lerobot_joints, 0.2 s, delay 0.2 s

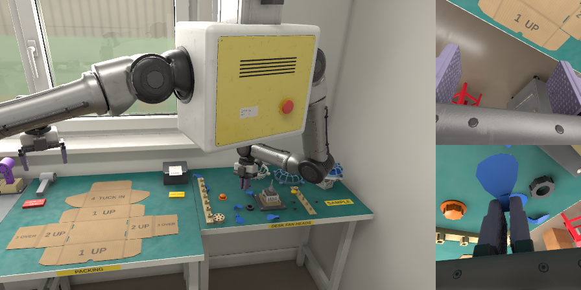R joints -8 20 -13 99 30 -97 79, 299 -248 833, -22 17 -96, -88 -46 12, 8. L joints -8 79 -6 117 74 -83 27, 360 480 1100, 0 0 -100, 0 -100 0, 94. Torso joints 543. Base. Camera -605 426 1540, 79 -46 -41, -49 -87 3
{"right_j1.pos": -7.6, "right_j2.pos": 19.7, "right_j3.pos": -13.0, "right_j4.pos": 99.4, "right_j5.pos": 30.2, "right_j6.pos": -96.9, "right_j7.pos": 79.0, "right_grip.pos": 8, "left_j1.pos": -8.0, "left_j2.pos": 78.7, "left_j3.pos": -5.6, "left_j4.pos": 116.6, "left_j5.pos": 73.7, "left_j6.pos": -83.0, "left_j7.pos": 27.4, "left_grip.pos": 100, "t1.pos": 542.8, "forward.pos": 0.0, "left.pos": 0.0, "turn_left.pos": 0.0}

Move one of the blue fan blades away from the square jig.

{"right_j1.pos": -1.3, "right_j2.pos": 9.6, "right_j3.pos": 0.0, "right_j4.pos": 90.4, "right_j5.pos": 27.2, "right_j6.pos": -98.6, "right_j7.pos": 104.4, "right_grip.pos": 5, "left_j1.pos": -7.9, "left_j2.pos": 78.6, "left_j3.pos": -5.7, "left_j4.pos": 116.6, "left_j5.pos": 73.7, "left_j6.pos": -83.1, "left_j7.pos": 27.4, "left_grip.pos": 100, "t1.pos": 542.8, "forward.pos": -0.1, "left.pos": -0.2, "turn_left.pos": 0.0}
